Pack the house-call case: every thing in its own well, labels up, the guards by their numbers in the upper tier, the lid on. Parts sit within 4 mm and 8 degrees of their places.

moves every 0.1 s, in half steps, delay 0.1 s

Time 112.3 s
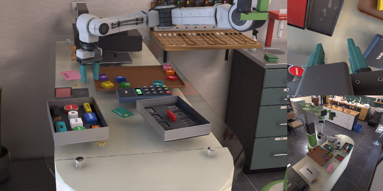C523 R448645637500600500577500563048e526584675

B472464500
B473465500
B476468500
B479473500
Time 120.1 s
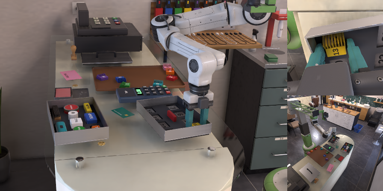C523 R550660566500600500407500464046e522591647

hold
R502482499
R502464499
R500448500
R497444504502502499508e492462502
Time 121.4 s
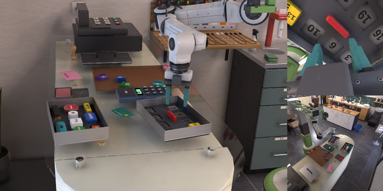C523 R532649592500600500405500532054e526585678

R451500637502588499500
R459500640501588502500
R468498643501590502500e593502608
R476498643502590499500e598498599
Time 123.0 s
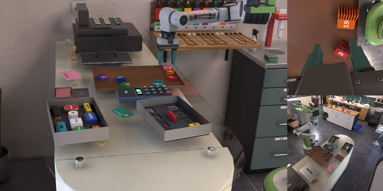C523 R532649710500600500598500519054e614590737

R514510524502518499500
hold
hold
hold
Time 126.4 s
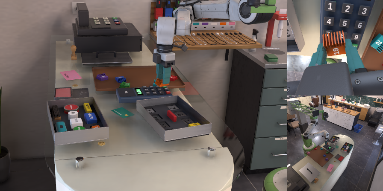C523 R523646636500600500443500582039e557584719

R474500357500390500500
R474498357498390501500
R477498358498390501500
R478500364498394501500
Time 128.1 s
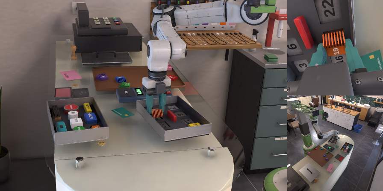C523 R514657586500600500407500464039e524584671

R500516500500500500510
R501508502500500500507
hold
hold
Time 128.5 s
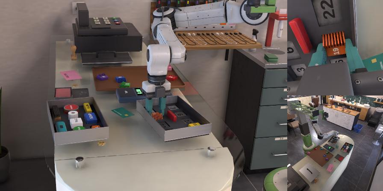C523 R514660586500600500407500464044e524587671

hold
hold
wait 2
R500482500
R500464500
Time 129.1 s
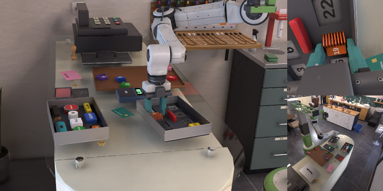C523 R514660586500600500407500464046e524587671

R500450500
R499448503500502500508e495464504
R494466519500512500500
R484486541500528500500
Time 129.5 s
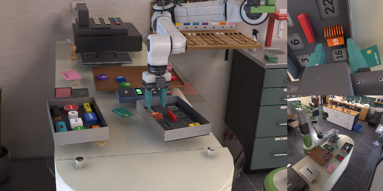C523 R514650587500600500406500465046e523581672

R468498580500558500500
R456500615500582500500e540504596
R450500634500594500500e551504604
R448500635500596500500e557508599
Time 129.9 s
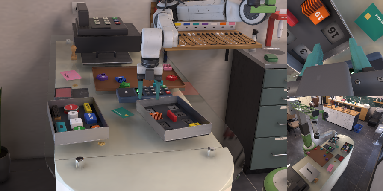C523 R507649606500600500401500511054e529581685

R448500635500598500500e558508587
R450498634500596500500e558504577
R450498634502596499500e554504565
R450500634502596499500e552504557
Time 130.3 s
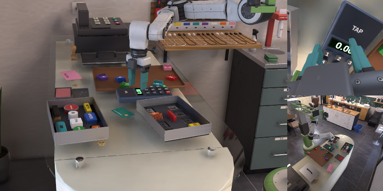C523 R496649634500600500432500573054e541582705

R448500635500596500500e548504548
R452500628500592500500e540508536
R463506598500570500500e527508523
R478512560501544502500
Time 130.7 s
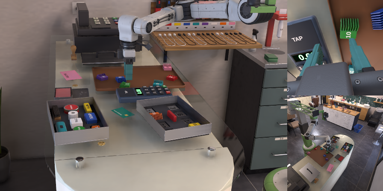C523 R485649662500600500493500600054e551584715

R489508528501520502500
hold
hold
hold
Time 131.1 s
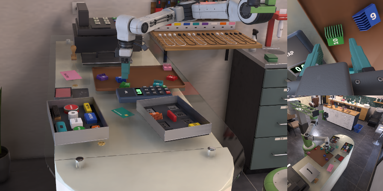C523 R483651667500600500507500600054e553585717

hold
R500512500
R500526500
R502538499500502500500
R502540499
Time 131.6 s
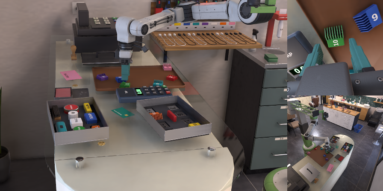C523 R483653667500600500507500600054e553587716

R502534499500500500500
R500522500500500500481
R500510500
hold
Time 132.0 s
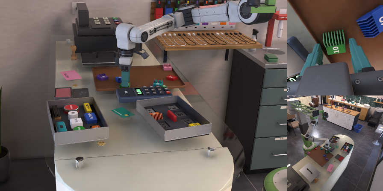C523 R483660667500600500507500600054e554591715

hold
hold
hold
hold
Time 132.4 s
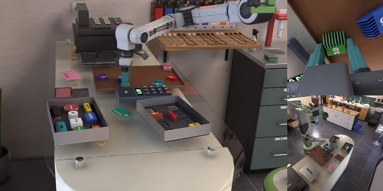C523 R483661667500600500507500600041e554591715

hold
R500500500
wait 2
R500482500
R503462496500498500500e498476505
R512442483500488500500e497462508
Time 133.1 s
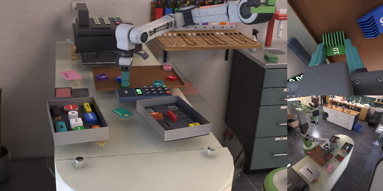C523 R483660667500600500507500600039e554591715

R526434463500474500500e494458505
R552446425500450500500e491468500
R575468394502430499500e484484490
R586488380501420497500e474494479
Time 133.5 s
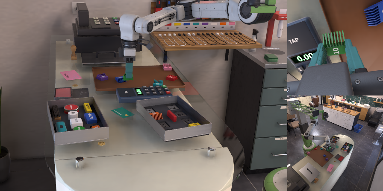C523 R489648659499600500488500599039e553583717

R588496379499418498500e464494467
R587500377499418498500e457498459
R587500377500418500500e448500443
R587500377500418500500e442500431
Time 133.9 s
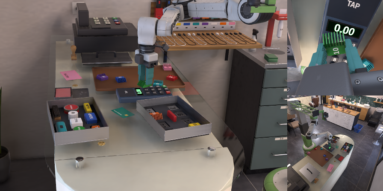C523 R507646633500600500434500575039e545582710

R587500377499418498500e437500417
R587500377499418498500e436502402
R587500377499418498500e438502388
R587498377500418500500e443502379
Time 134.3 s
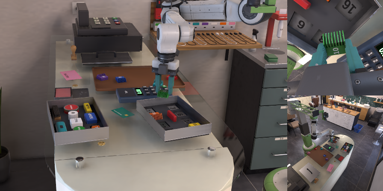C523 R525646607500600500403500524039e532582692

R581502384500422500500e453504372
R564512413497442499500e471508400
R540522445497464499500
R517528476498484501500
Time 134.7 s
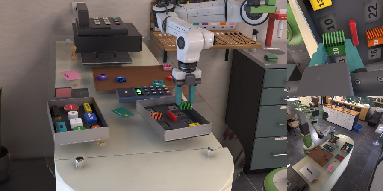C523 R542647584500600501404500471039e522582667

R505528493500496500500
R500516500
hold
R500500500500500500500
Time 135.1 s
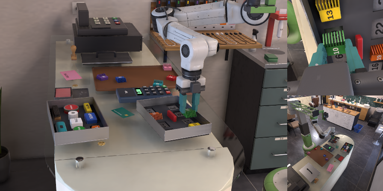C523 R544652581500600500407500464039e522586664

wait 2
R500508500
R498518501
R498526501
R500528500
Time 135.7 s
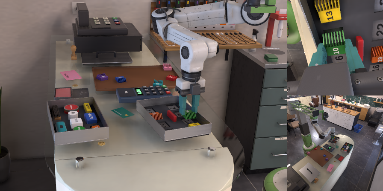C523 R544654581500600500407500463039e522587664

R500524500
R500516500500500500510
R500508500500500500507
hold
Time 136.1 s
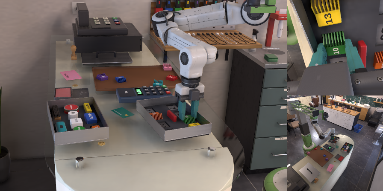C523 R544659581500600500407500464039e523590663

hold
hold
hold
hold
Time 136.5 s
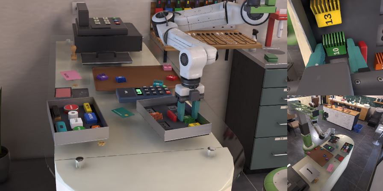C523 R544660581500600500407500464046e523590663

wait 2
R501482502
R501462502
R500450500
R499450503500500500508
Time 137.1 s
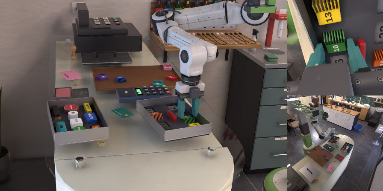C523 R544656581500600500407500464046e523588664

R490466516500504500500e499472521
R477486540500510500500e508482547
R456498579500518500500e524490591
R443500615500526500500e543490628
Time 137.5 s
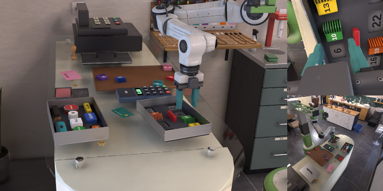C523 R542649585500600500406500467054e523583668

R442500636500532500500e561488642
R452500642500532500500e574484637
R460500645500532500500e588482633
R469500646500532500500e598482623
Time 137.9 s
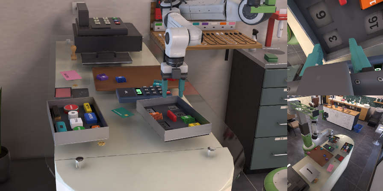C523 R530649611500600500401500487054e535580697

R480500650502532499500e610482615
R490500652502530499500e616478601
R500498649500532500500e624476589
R510498649501532502500
